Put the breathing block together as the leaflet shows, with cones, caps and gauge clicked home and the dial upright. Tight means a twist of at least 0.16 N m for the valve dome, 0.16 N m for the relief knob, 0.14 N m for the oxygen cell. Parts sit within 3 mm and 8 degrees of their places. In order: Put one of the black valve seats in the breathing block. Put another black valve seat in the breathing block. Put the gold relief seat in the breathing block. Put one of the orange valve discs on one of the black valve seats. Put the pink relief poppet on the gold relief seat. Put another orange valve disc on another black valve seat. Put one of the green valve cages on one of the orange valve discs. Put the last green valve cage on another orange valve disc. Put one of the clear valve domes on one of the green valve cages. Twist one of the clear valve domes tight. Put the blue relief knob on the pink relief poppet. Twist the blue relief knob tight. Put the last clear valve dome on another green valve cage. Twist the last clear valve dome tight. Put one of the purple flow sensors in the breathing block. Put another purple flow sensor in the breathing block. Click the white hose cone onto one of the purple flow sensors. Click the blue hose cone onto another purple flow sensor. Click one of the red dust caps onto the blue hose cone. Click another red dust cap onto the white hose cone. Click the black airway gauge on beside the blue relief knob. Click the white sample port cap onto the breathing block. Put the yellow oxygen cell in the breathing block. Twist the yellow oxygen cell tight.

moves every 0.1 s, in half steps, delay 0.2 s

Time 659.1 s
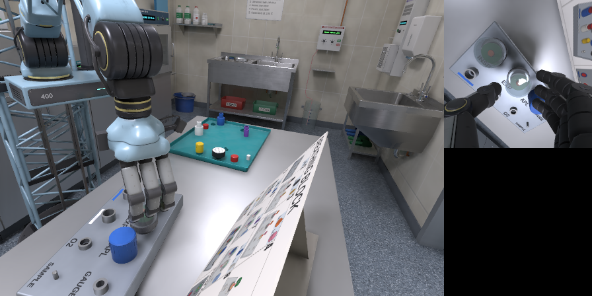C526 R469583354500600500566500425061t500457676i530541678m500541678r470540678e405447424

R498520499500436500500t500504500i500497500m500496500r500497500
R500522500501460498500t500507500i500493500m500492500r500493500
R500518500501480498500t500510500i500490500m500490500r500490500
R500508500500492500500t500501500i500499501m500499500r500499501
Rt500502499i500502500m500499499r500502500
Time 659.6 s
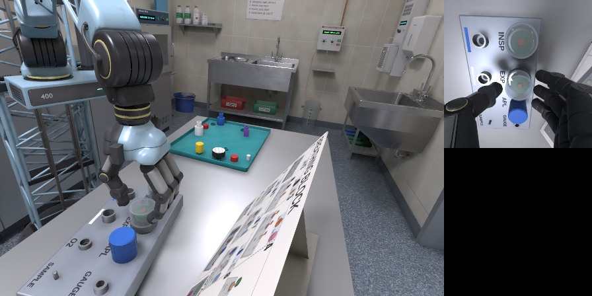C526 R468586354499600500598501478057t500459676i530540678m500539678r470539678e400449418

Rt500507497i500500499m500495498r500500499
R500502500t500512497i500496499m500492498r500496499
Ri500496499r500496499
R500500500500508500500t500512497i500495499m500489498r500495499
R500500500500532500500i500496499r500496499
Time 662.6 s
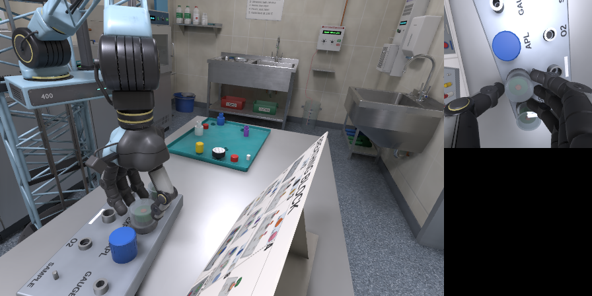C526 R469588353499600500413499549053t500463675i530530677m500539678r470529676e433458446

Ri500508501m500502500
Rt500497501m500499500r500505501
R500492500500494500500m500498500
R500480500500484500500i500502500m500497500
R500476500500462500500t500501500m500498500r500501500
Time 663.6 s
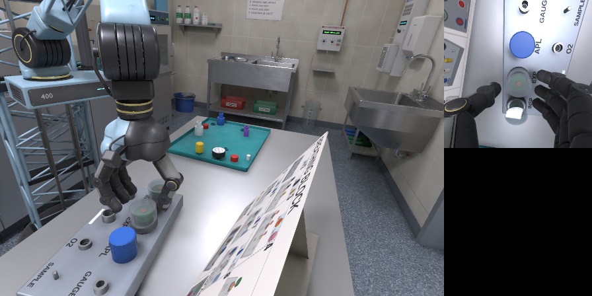C526 R469584353499600500402499518062t500456676i530541678m500541678r470541678e428454444

R500498500500402500500
R498498499500400500500
R499498502500400500500
R499500502500400500500
R497500501500400500500
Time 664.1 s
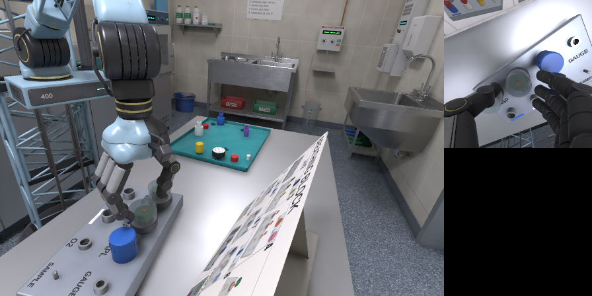C526 R469583354499600500431500428061t500457676i530541678m500541678r470541678e420450437

R498500499500400500500
R498500499503402499500
R498500499503402499500
R498500499500400500500
R497500501500400500500
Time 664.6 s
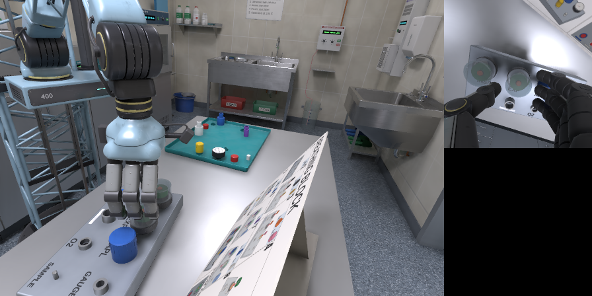C526 R469583354499600500514500401061t500457676i530541678m500541678r470541678e411447429

R499500502500400500500
R498504499500406500500
R499510497500414500500
R500518500500430500500t500503500i500497501m500497500r500497500
R498522499500454500500t500507500i500494501m500493500r500493500
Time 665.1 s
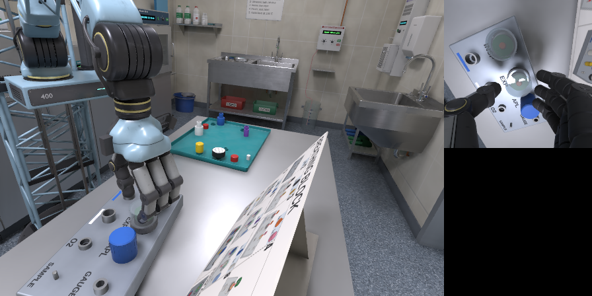C526 R469584354500600500586500448061t500457676i530541678m500541678r470541678e403447422

R500518500500476500500t500510500i500491500m500490500r500490500
R500510500500490500500t500511500i500489500m500498500r500490500
Rt500501499i500500499m500499499r500501499
Rt500505498i500501499m500496499r500502499
Rt500509497i500499499m500492498r500500499
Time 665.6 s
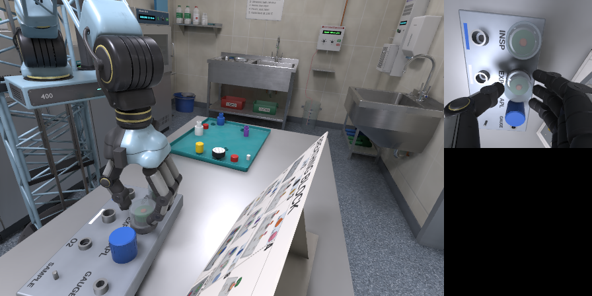C526 R469587354500600500599500484051t500463676i530534678m500537679r470533678e401449418

R500500500500514500500t500510497m500491498r500497499
R500500500500542500500t500512497i500494499m500489498r500494499
R502500501500570500500
R502500501500588500500m500488499r500496500
R502500501500598500500t500512497i500498500
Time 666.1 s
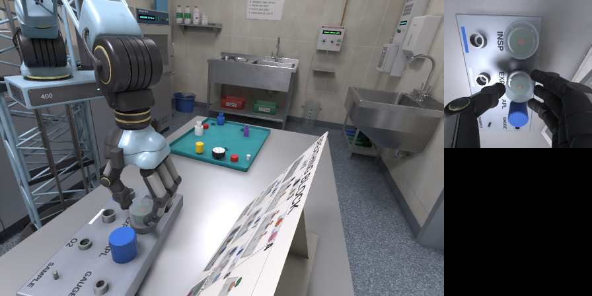C526 R468588354500600500597500478050t500465675i530531677m500538678r470531677e402449419

R502500501500604500500m500487498
R502500501500604500500r500499500
R503502499500604500500i500499500
R503502499500604500500
R503500499500604500500
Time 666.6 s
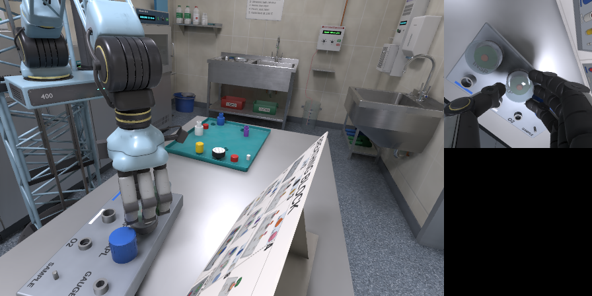C526 R469588354500600500541500409049t500466675i530527677m500538678r470527677e410449426

R501500498502602501500
R501502498502602501500
R501502498500600500500
R501500498500600500500
R499500497500598500500
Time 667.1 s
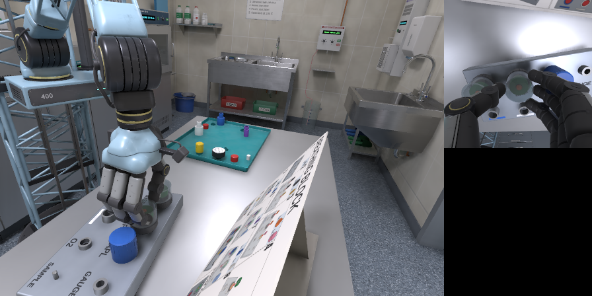C526 R469588354500600501451501413049t500465675i530526677m500538678r470526677e419451434

R499502497500598500500
R499502497500598500500
R499500497500598500500
R498502499502596501500
R498502499500578500500
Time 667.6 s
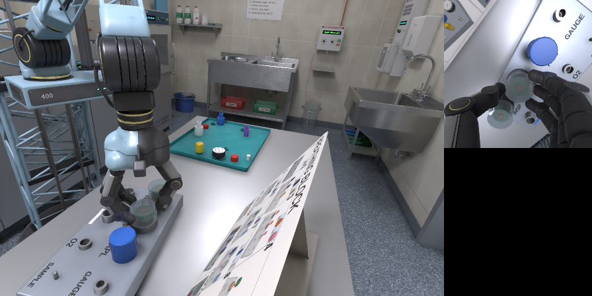C526 R469588354500600500401500483049t500466675i530526677m500538678r470526677e427455441

R498500499500560500500
R497500501500550500500
R497502501500544500500
R497500501500528500500
R497500501500512500500
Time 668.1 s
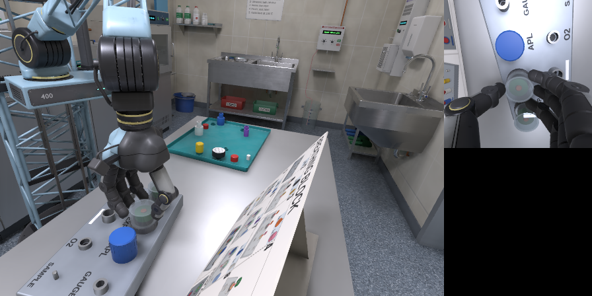C526 R469588353500600500410499543049t500465675i530526677m500538678r470526677e434459446

hold
hold
R500500500
hold
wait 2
R497500501500498500500t500510498m500488498
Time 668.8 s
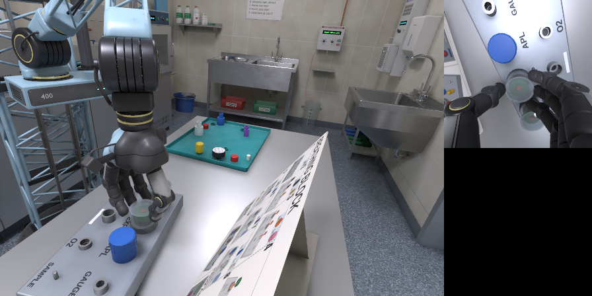C526 R469588353499600500418499558049t500466675i530526677m500538678r470526677e435460447

R497500501500496500500t500504499m500495499
Rt500499500m500501500
Ri500501500r500501500
R499498502i500502500m500501500r500502500
R499494502t500500499m500501500
R500486500t500498500i500503500m500503500r500503500
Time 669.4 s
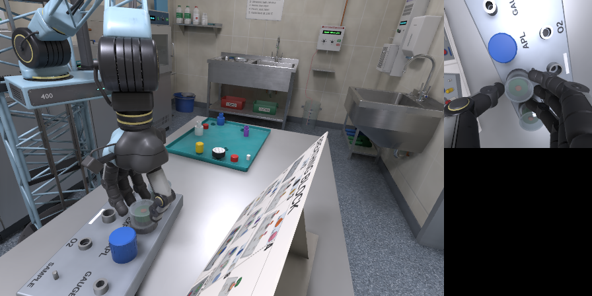C526 R469588353499600500417499556052t500463675i530526677m500539678r470527677e434459446

R498478499t500494500i500508501m500506500r500508501
R500474500t500493500i500512501m500505500r500511501
R500478500t500495501m500502500r500510501
R500486500m500499500
Ri500503501m500498500
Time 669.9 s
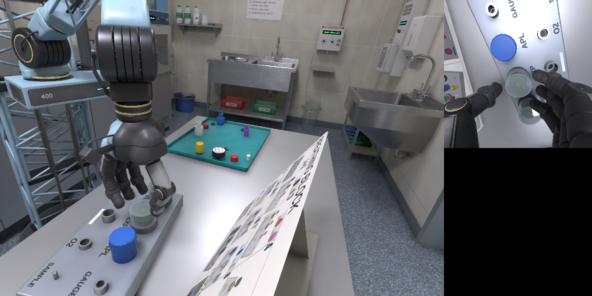C526 R469584353499600500417499556061t500459675i530534677m500544678r470534677e433457447

Rm500497500r500502500
Ri500501500
Ri500501500m500499500
Rt500493502i500512502m500507501r500513503
Rt500477505i500536502m500523504r500536503
Rt500462503i500559493m500538502r500559493
